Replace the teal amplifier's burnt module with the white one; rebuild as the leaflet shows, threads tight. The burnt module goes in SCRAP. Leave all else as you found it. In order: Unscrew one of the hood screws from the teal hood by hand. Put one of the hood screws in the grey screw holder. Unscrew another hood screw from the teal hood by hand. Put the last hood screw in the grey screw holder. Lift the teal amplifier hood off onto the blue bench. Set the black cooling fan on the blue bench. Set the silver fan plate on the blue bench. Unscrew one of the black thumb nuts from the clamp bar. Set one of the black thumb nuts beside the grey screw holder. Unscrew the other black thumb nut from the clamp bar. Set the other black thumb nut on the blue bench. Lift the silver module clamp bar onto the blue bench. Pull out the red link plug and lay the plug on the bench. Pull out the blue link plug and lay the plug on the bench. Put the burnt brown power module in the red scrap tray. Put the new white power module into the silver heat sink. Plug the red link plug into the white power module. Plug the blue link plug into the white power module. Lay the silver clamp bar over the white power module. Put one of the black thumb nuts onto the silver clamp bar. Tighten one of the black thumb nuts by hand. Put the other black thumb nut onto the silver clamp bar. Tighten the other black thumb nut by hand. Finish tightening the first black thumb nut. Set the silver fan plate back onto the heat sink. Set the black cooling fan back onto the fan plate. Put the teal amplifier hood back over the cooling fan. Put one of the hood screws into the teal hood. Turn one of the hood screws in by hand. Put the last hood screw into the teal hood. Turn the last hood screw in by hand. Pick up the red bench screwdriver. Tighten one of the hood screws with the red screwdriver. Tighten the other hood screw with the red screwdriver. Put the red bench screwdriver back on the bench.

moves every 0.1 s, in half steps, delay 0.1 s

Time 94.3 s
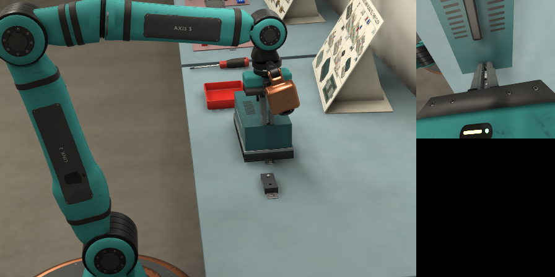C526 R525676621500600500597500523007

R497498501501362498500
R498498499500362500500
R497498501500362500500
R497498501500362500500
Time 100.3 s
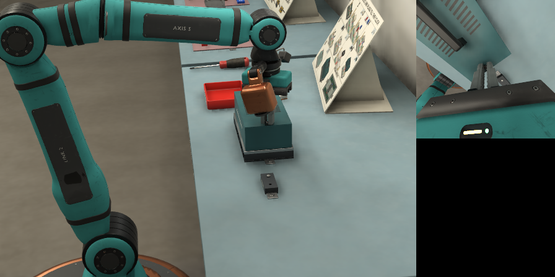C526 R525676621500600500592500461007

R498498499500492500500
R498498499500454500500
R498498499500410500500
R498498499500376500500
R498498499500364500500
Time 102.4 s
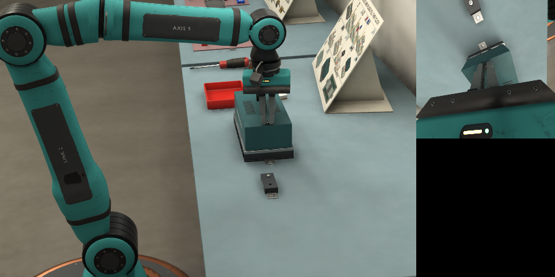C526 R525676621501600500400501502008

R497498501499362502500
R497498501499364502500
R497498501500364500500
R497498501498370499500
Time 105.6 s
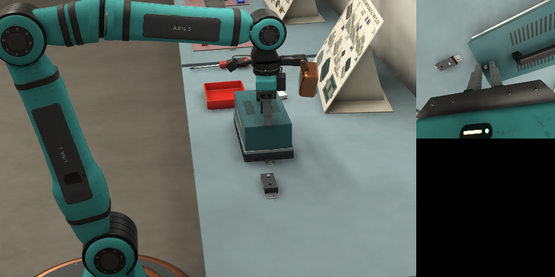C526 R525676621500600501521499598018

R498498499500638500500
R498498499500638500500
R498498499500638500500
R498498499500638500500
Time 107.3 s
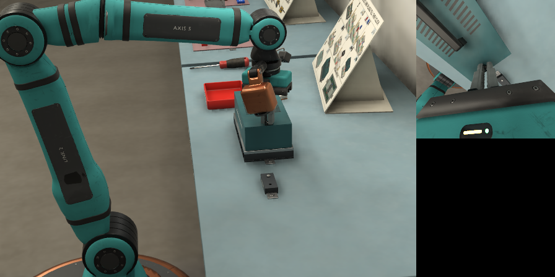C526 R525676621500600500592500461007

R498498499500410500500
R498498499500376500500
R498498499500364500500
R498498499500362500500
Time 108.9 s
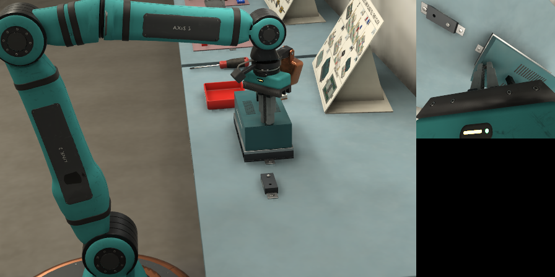C526 R525676621501600500420501560007

R498498499499364502500
R498498499499362502500
R498498499499362502500
R497498501499362502500
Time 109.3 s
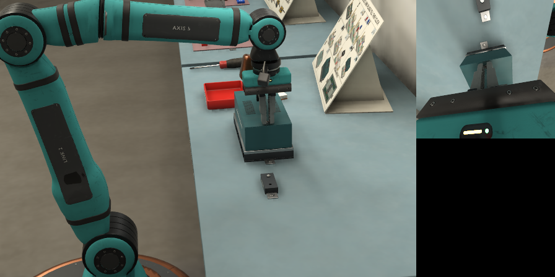C526 R525676621501600500402501481007

R497498501499364502500
R497498501499364502500
R497498501500370500500
R498498499500408500500
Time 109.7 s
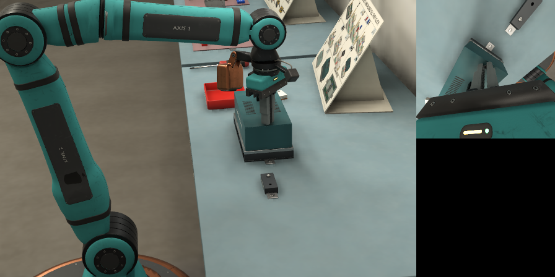C526 R525676621500600500447500415007

R498498499500452500500
hold
hold
hold
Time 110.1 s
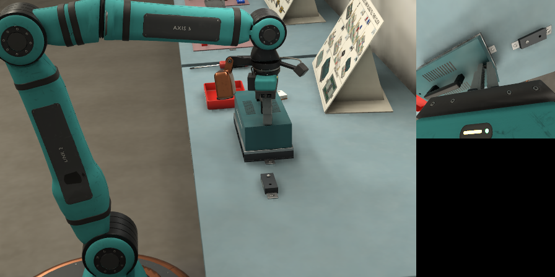C526 R525676621500600500485500401007

R497498501500500500510
hold
hold
hold
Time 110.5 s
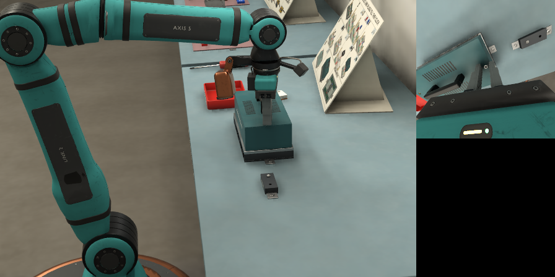C526 R525676621500600500485500401017

R498498499500508500500
R498498499500546500500
R498498499500590500500
R498498499500624500500
R498498499500636500500
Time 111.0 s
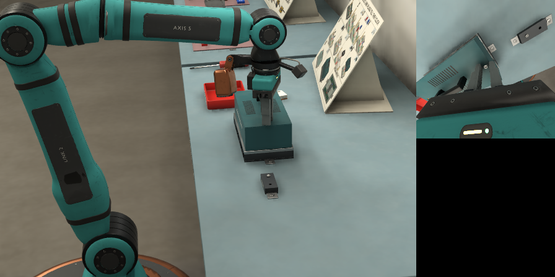C526 R525676621500600500464500407017

R498498499500638500500
R498498499500638500500
R498498499501638498500
R498498499501638498500
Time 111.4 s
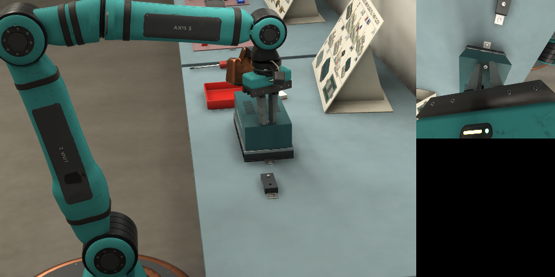C526 R525676621500600500407500463017

R498498499501638498500
R498498499500638500500
R498498499500638500500
R498498499500636500500
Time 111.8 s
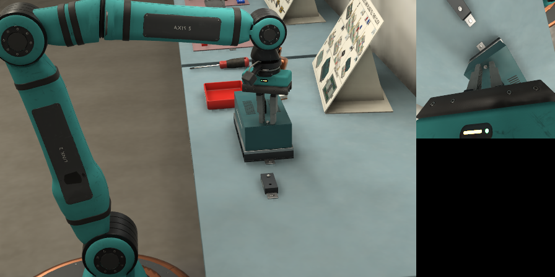C526 R525676621500600500410500543017

R497498501501636498500
R497498501501636498500
R497498501501638498500
R498498499500638500500
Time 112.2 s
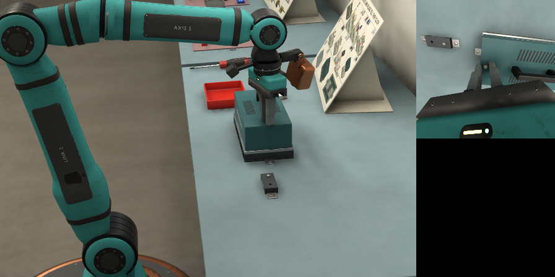C526 R525676621500600500470500595017

R498498499500638500500
R498498499500638500500
R498498499500638500500
R498498499500638500500
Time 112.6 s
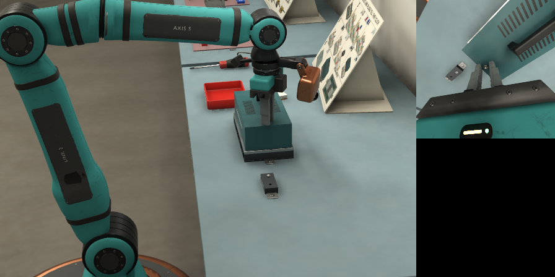C526 R525676621500600501550499587017

R498498499500638500500
R498498499500638500500
R498498499499638502500
R498498499499630502500
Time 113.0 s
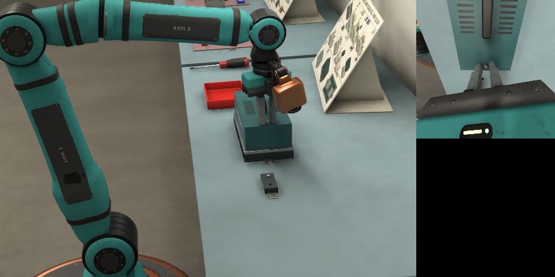C526 R525676621501600501598499521017

R498498499499590502500
R497498501500546500500
hold
hold
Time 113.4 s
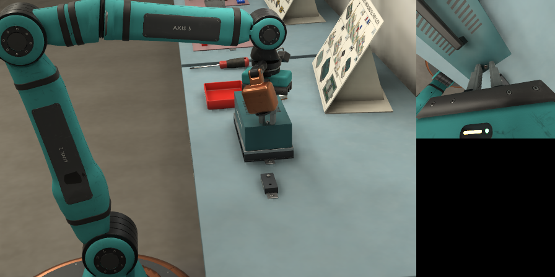C526 R525676621500600500593500462017

hold
R498498499500500500483
hold
hold
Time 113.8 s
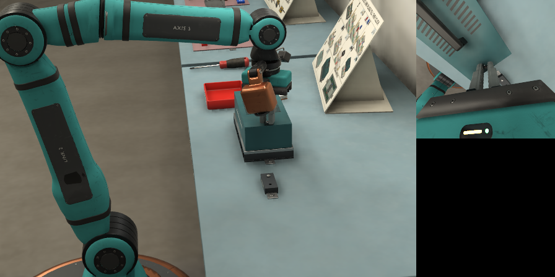C526 R525676621500600500592500461008

hold
R498498499500474500500
R498498499500430500500
R498498499500390500500
R498498499500370500500
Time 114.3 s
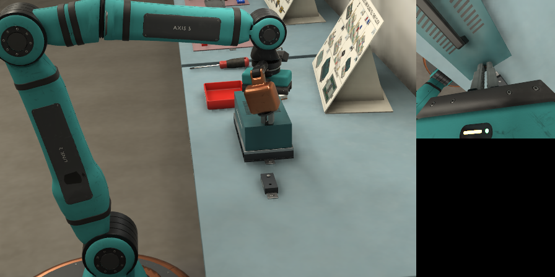C526 R525676621500600500597500475007

R498498499500364500500
R498498499500362500500
R498498499500362500500
R498498499501362498500
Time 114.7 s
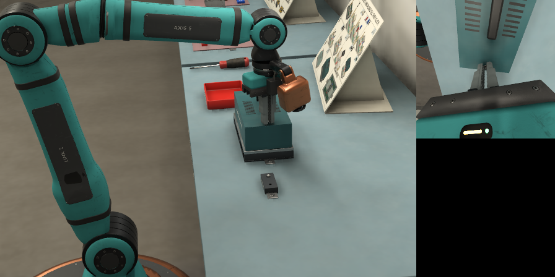C526 R525675621500600500586500552007

R498498499501362498500
R498498499501362498500
R498498499500362500500
R498498499500364500500
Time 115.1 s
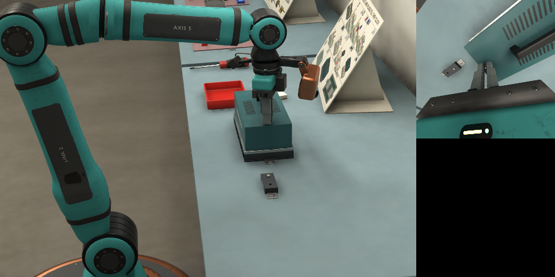C526 R525675621500600500520500598007

R498498499500364500500
R498498499500362500500
R498498499500362500500
R497498501500362500500
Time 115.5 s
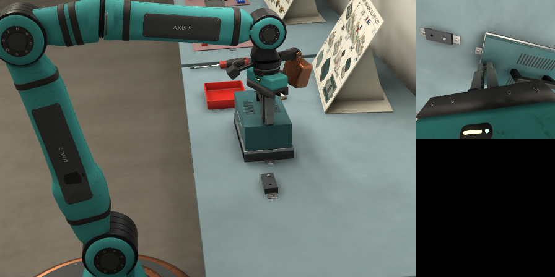C526 R525675621500600500442500581007

R497498501500362500500
R497498501500362500500
R498498499499362502500
R498498499499364502500
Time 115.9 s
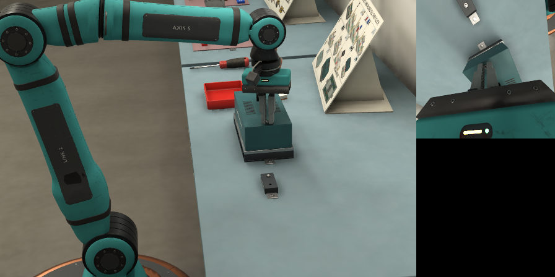C526 R525675621501600500401501512007

R498498499499362502500
R497498501500362500500
R497498501500362500500
R497498501499364502500
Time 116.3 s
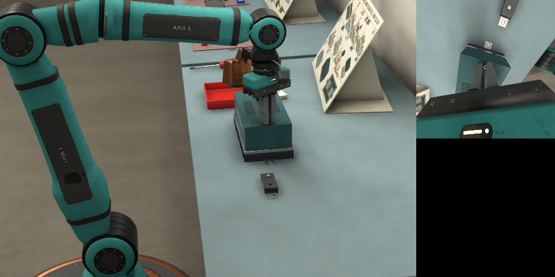C526 R525675621501600500424501435007

R497498501499388502500
R498498499500430500500
R498498499500472500500
hold
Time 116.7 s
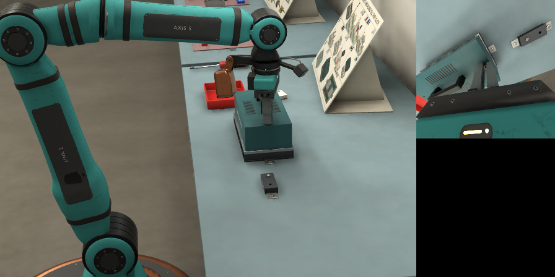C526 R525675621500600500483500402007

hold
R497498501500500500510
hold
hold
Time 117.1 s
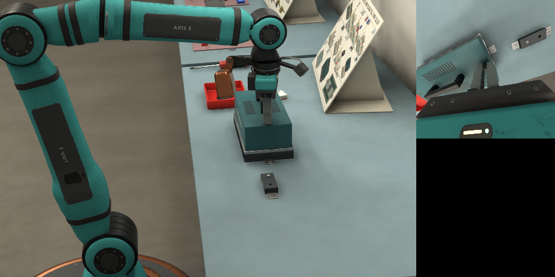C526 R525675621500600500485500401017

hold
R498498499500508500500
R498498499500546500500
R498498499500590500500
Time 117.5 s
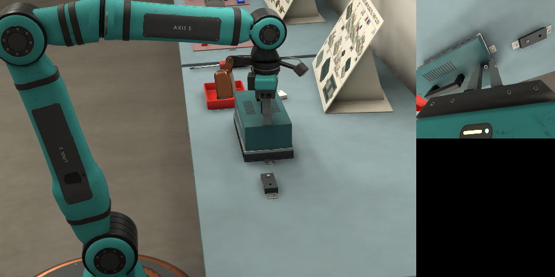C526 R525675621500600500483500401017

R498498499500624500500
R498498499500636500500
R498498499500638500500
R498498499501638498500
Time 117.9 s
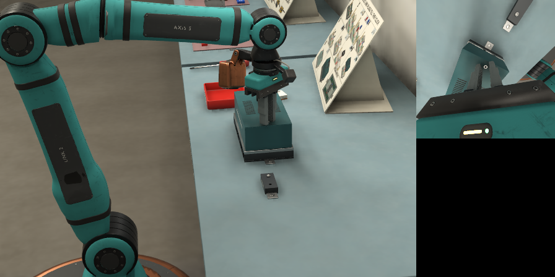C526 R525675621500600500423500436017

R498498499501638498500
R498498499501638498500
R498498499500638500500
R498498499500638500500
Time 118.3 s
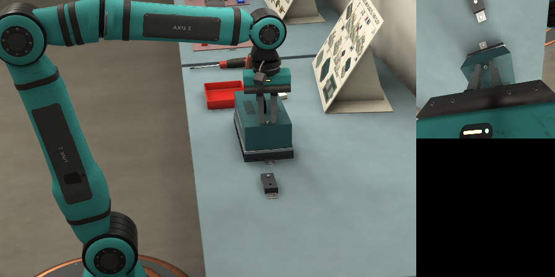C526 R525675621500600500401500513017

R498498499500638500500
R498498499501638498500
R497498501501638498500
R497498501501638498500
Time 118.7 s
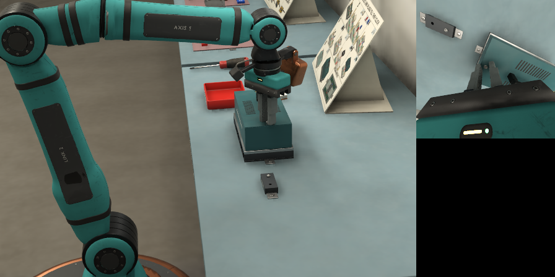C526 R525675621500600500443500582017

R497498501500638500500
R498498499500638500500
R498498499500638500500
R498498499500638500500
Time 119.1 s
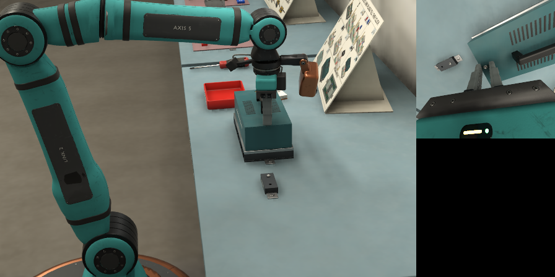C526 R525675621500600500522500598017

R498498499500636500500
R498498499500636500500
R498498499500638500500
R498498499500638500500
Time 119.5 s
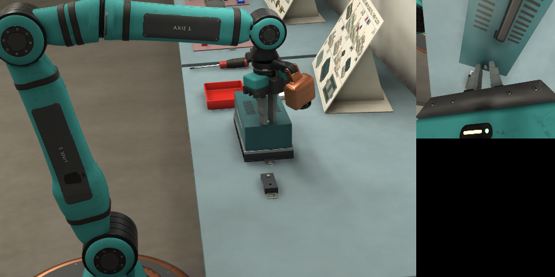C526 R525675621500600501586499550017

R498498499500638500500
R498498499500638500500
R497498501499638502500
R497498501499630502500
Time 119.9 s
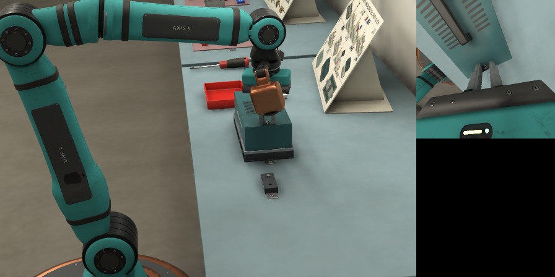C526 R525675621501600500595499470017

R498498499500592500500
hold
R498498499
hold
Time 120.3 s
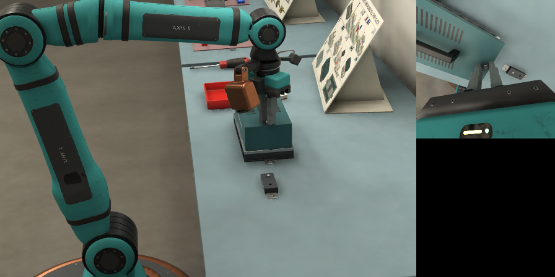C526 R525675621501600500569499427017

hold
R498498499500500500483
hold
hold
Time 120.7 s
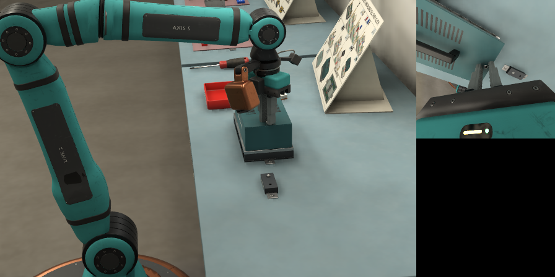C526 R525675621501600500569499427008

hold
R497498501500476500500
R497498501500432500500
R497498501499390502500
R497498501500368500500
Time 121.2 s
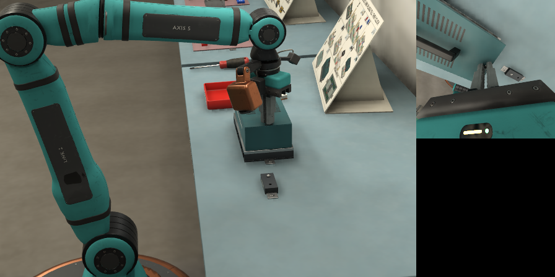C526 R525675621501600500578499437007

R497498501500362500500
R497498501500360500500
R497498501500360500500
R497498501500360500500
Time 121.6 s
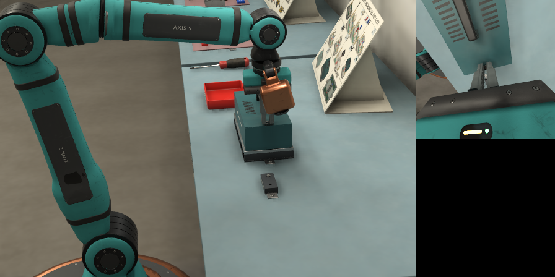C526 R525675621500600500599500512007

R497498501500362500500
R497498501500362500500
R497498501500362500500
R497498501502360501500
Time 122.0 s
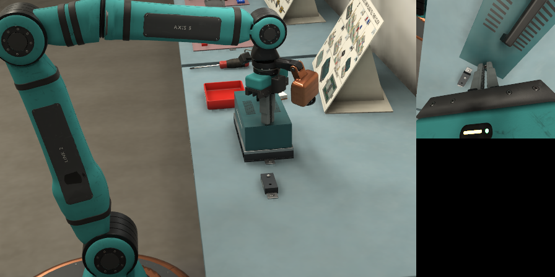C526 R525675621500600499559500581007

R497498501502360501500
R497498501502362501500
R497498501500362500500
R497498501500362500500
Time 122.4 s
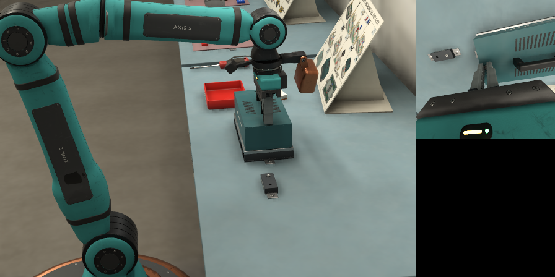C526 R525675621500600500479500598007

R498498499500362500500
R498498499502362501500
R498498499501364503500
R498498499499362502500
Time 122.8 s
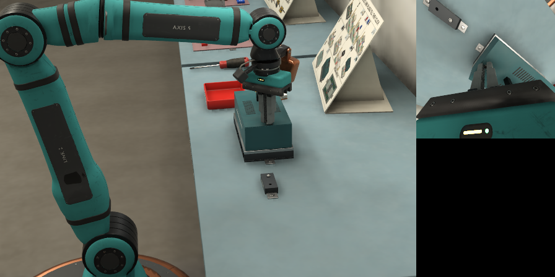C526 R525675621501600500414501551007

R498498499500362500500
R498498499500362500500
R498498499500362500500
R498498499498362499500
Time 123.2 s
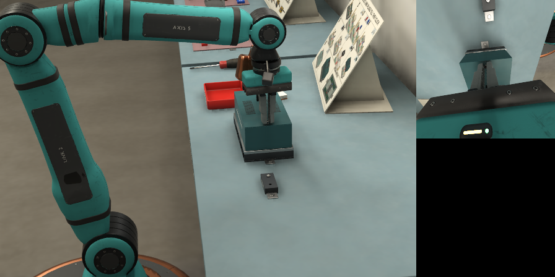C526 R525675621501600500404501471007

R498498499498362499500
R498498499497362501500
R497498501499388502500
R497494501499432502500
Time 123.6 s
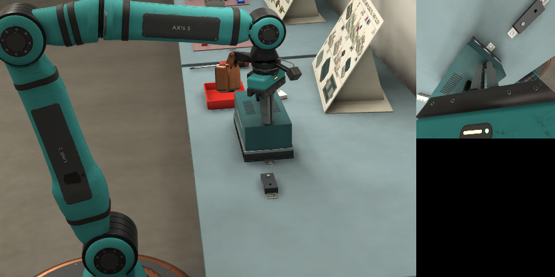C526 R525675621501600500456500410007

hold
R498494499
hold
hold
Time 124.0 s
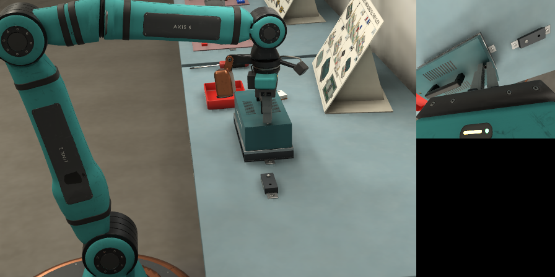C526 R525675621500600500485500401007

R498478499
R498460495
R497460472501510498500
R496480446501522498500
R493510416500538500500
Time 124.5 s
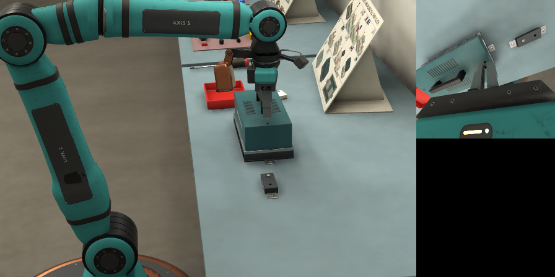C526 R525670620500600500484500401007

R493532401500548500500
R492546394499554502500
R493552392498554499500
R492554394497556501500
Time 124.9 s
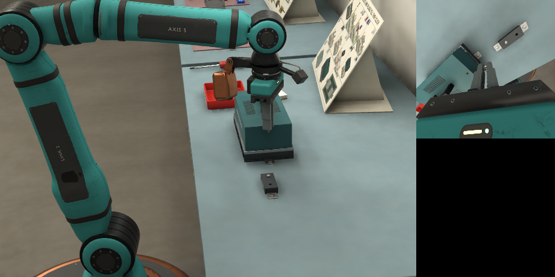C526 R524674605500600501460501409007

R493556396498556499500
R494558410498548499500
R496556426498534499500
R495550452497520501500
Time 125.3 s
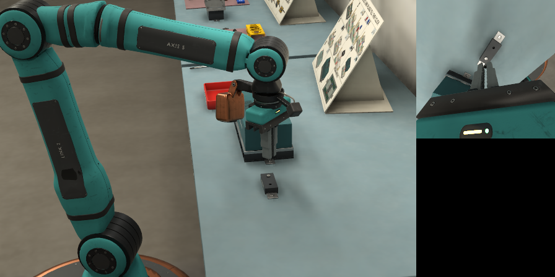C526 R523684587500600501433501426007

R497540472
R498526490
R497514497
R498506499
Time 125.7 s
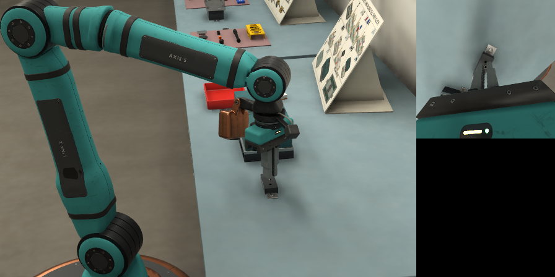C526 R523691581500600500426500432007

hold
hold
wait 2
R498502499
R498506499
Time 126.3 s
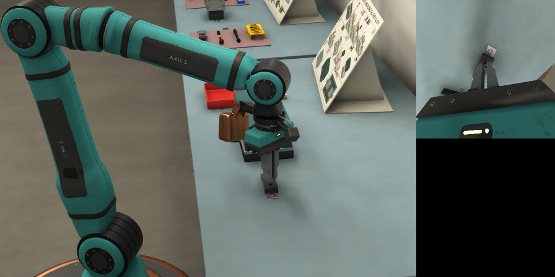C526 R523692581500600500426500432007

R498510499
R497512501
R497512501
R497512501
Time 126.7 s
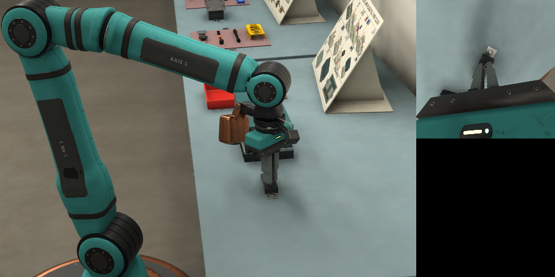C526 R523694580500600500426500432007

hold
hold
hold
R498500499501500498510
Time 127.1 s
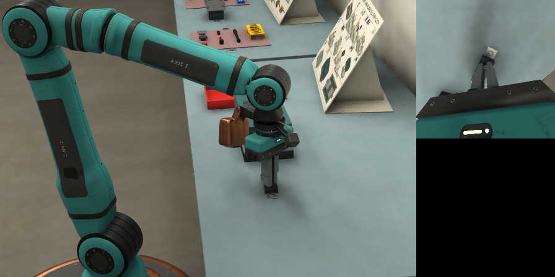C526 R523696581500600500426500432007

hold
hold
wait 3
R499476502
R498454505
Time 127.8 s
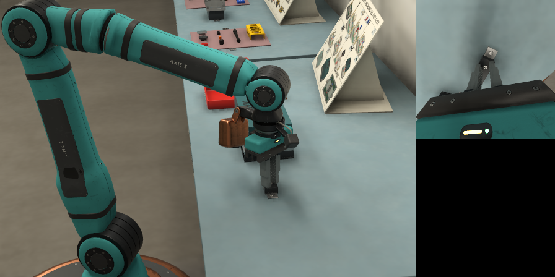C526 R523696581500600500426501432017

R498434519
R496430538500502500519
R498432565500514500500
R498436584500526500500
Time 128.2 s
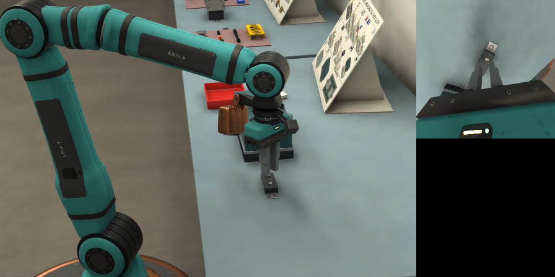C526 R523687583500600500426500433019

R499442602500536500500
R498446613500538500500
R498448619500538500500
R497448621503536499500
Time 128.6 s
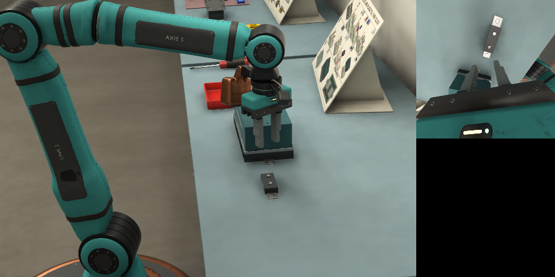C526 R523677599500600499415500447036

R497448621503534499500
R497450621503534499500
R499452622503536499500
R499454622502538501500
